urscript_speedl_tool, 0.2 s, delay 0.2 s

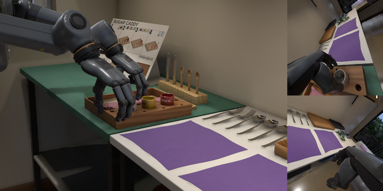R -69 308 894, 0 100 0, 88 0 -48, 55, tips 16 11 124, 27 82 125, 6 83 125, -16 83 121. L -43 365 1235, 1 100 1, -91 1 40, 55, tips 17 -11 124, 27 -83 125, 6 -83 125, -13 -40 67. Base. Camera 1264, 0 29 96, 100 -2 0

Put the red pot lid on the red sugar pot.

speedl(in_tool([0.000, 0.000, 0.000, 0.00, 0.00, 0.00]), a=5) # right
rq_move(107) # right
set_thumb([0.000, 0.000, 0.000]) # right
set_index([0.000, 0.000, 0.000]) # right
set_middle([0.000, 0.000, 0.000]) # right
set_ring([0.000, 0.000, 0.000]) # right
speedl(in_tool([0.000, 0.000, 0.000, 0.00, 0.00, 0.00]), a=5) # left
rq_move(108) # left
set_thumb([0.000, 0.000, 0.000]) # left
set_index([0.000, 0.000, 0.000]) # left
set_middle([0.000, 0.000, 0.000]) # left
set_ring([0.000, 0.000, 0.000]) # left
set_base([0.000, 0.000, 0.00])
